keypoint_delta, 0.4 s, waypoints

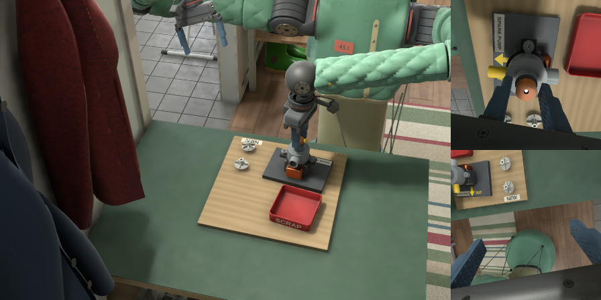R -102 940 1427, 24 91 -34, -93 31 18, 110. L 154 1083 1168, 0 100 0, -52 0 -86, 35. Base. Camera 2052, -3 69 72, 100 5 0

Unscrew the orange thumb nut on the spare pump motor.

R500500500 L501497500482499514514500485 B500500500
